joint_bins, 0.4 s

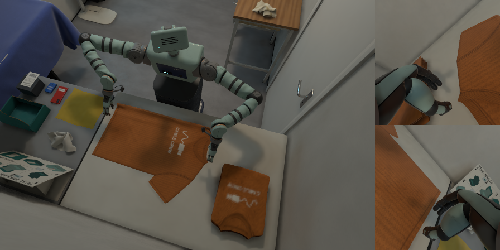R joints 31 105 -21 140 70 -64 90, 455 -309 102, 12 0 -99, 99 0 12, 37, tips 13 15 104, 18 64 105, 3 64 105. L joints 46 86 -28 113 81 -76 77, 557 359 95, 6 -6 -100, -98 -17 -5, 36, tips 12 -15 104, 18 -64 105, 4 -64 105. Torso joints 157. Base. Camera 950 332 1315, -40 -11 -91, -28 96 1

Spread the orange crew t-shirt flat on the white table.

128 128 128 128 128 128 128 115 128 128 128 128 128 128 128 128 128 187 104 79 109 140 113 114 115 128 128 128 128 128 128 128 128 128 128 128 128 128
